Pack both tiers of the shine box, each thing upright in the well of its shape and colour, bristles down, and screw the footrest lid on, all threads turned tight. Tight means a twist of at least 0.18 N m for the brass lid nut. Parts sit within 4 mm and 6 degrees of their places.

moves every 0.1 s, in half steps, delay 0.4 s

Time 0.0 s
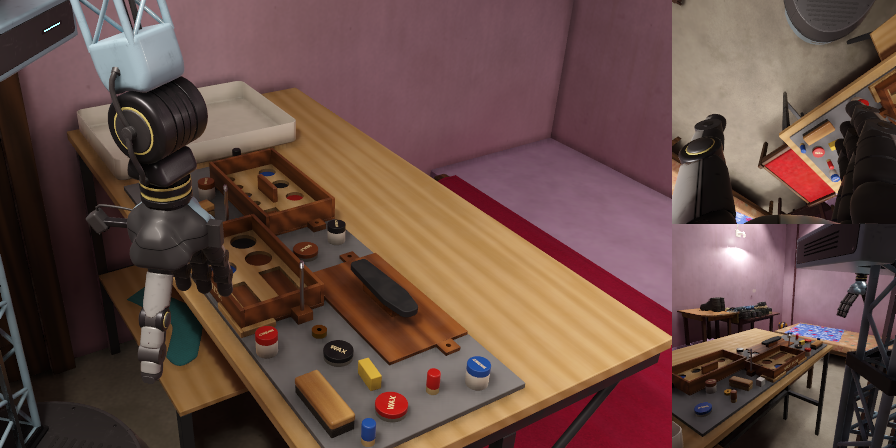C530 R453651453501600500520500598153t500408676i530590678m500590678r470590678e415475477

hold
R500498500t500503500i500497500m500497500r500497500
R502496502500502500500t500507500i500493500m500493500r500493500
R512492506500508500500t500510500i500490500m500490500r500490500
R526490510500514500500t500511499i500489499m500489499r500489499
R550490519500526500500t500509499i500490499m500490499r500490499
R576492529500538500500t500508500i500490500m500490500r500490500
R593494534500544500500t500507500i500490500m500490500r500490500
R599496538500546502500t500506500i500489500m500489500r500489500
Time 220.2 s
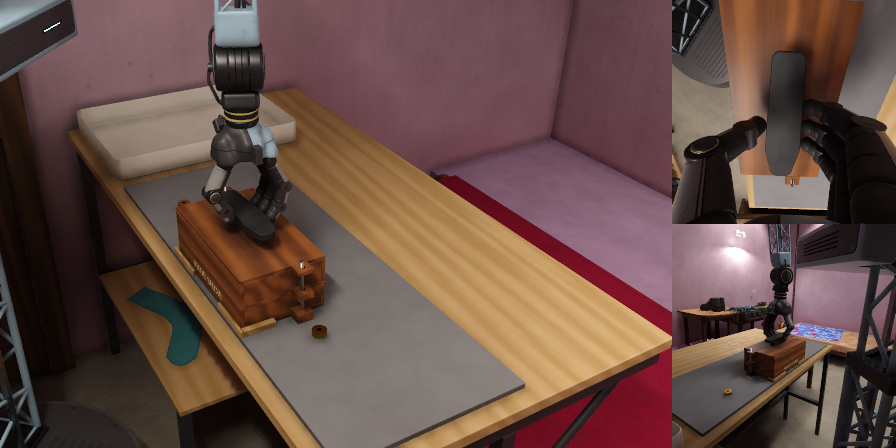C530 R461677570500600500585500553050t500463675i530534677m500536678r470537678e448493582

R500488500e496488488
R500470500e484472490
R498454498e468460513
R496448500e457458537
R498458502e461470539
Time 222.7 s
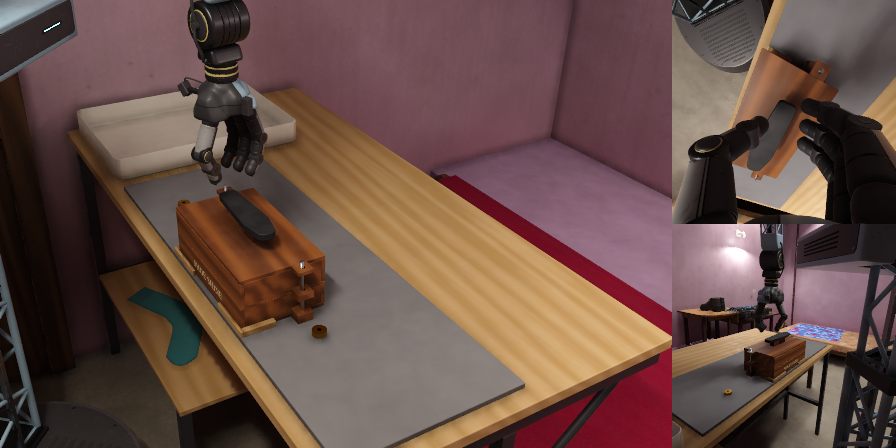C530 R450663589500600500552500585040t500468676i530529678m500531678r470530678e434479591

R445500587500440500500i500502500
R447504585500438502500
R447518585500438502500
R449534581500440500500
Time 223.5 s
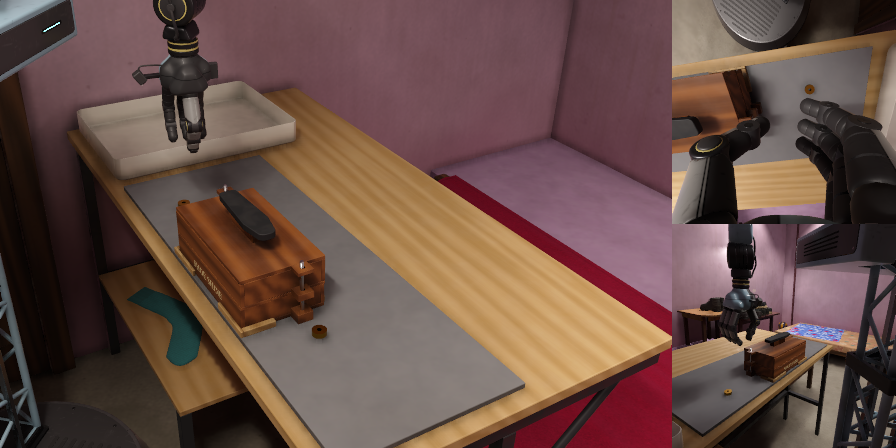C530 R426665627500600499461500592038t500469675i530529678m500529678r470529678e412481619

R488584516502448500500
R492574508502456500500
R498556502502466500500
R500540500502476500500e524540502
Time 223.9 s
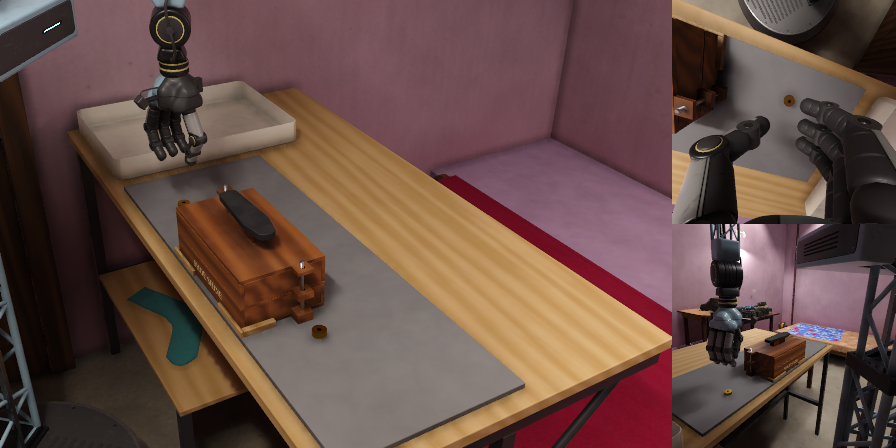C530 R419682639500600499423500564038t500468675i530529678m500529678r470529678e413495630

R500520498502486500500e518522496
R500506498e510508496
Re504500498
hold
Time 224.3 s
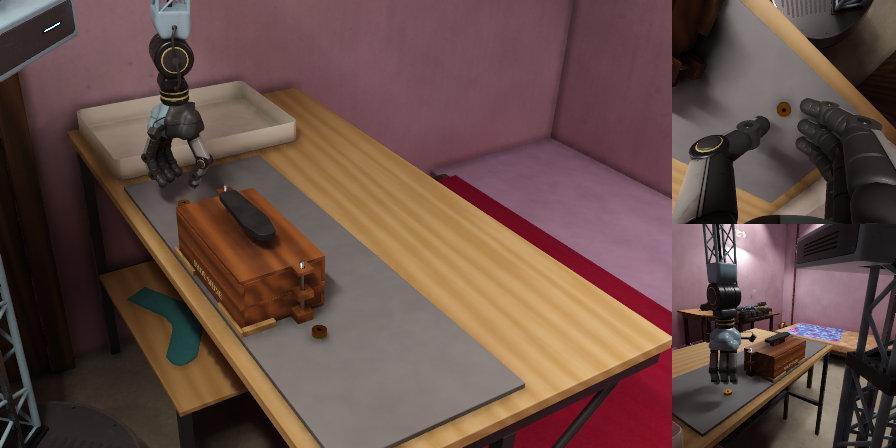C530 R417697641500600500407500537038t500468675i530529678m500529678r470529678e419511636

hold
hold
hold
R500518502
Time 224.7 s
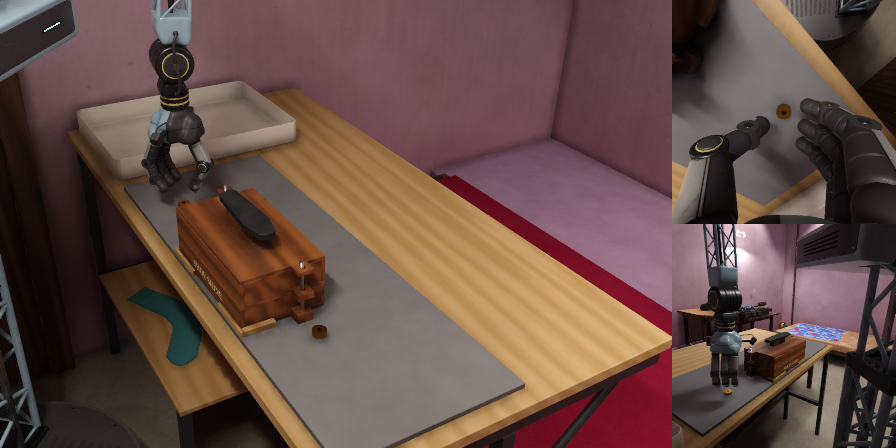C530 R417698641500600500406500533038t500468675i530529678m500529678r470529678e421514635

R500538504e514538506
R500544502e516546506
R500540500e514542504
R498532498e512534502
R500524500e512526500
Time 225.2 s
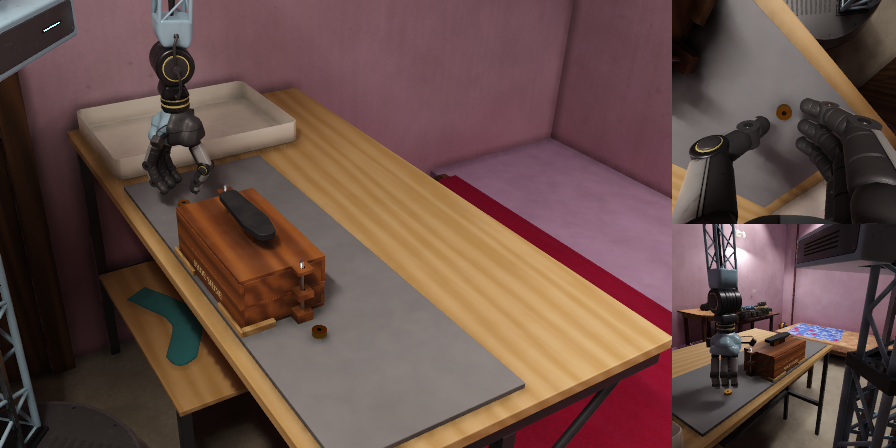C530 R417701641500600500406500533038t500468675i530529678m500529678r470529678e421515636

R500514500e508514500
Re502504500
hold
Rt500501500m500499500r500499500
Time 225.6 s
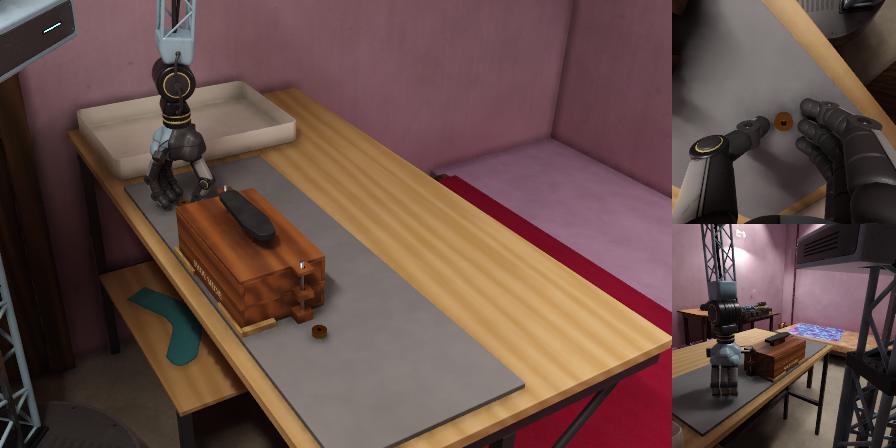C530 R417709641500600500406500533038t500468675i530529678m500529678r470529678e424524637

Rt500504500i500498500m500498500r500498500
Rt500506499i500497500m500497500r500497500
Rt500500501i500499500m500499500r500499500
Rt500502500i500497500m500496500r500496500
Rt500503500i500494500m500494500r500493500
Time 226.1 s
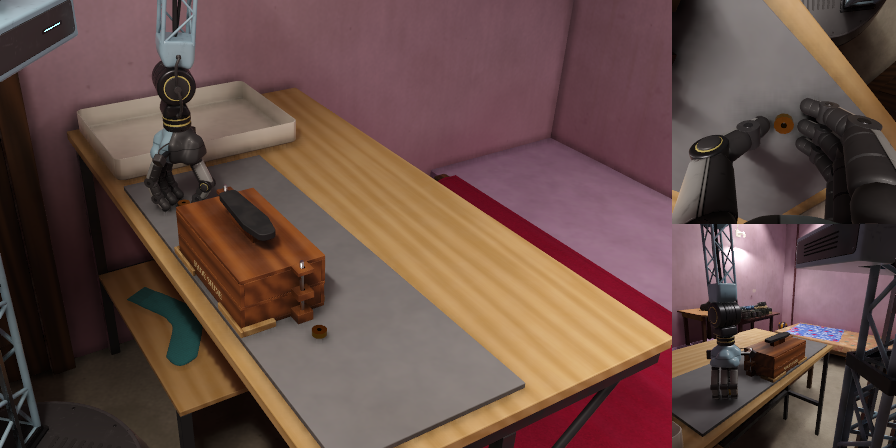C530 R417710641500600500406500533038t500469675i530529678m500529678r470529678e425526637

Rt500504500i500491500m500496500r500495500
Ri500496500m500496500r500495500
Rt500504500i500496500m500495500r500495500
Rt500501500i500497500m500500501
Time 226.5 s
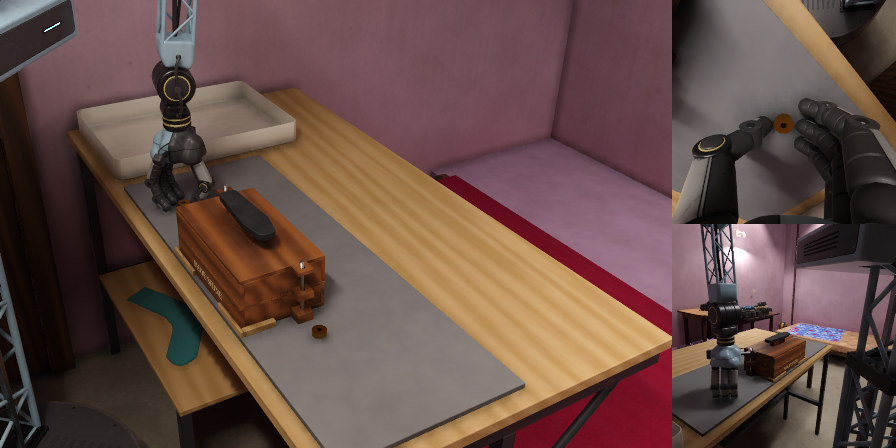C530 R417710641500600500406500533032t500472675i530527678m500527678r470527678e425526637

Rt500502500i500499500m500499500r500501500
Rt500504498i500499499m500498498r500500499
Rt500507498i500498499m500497498r500500499
R500496500
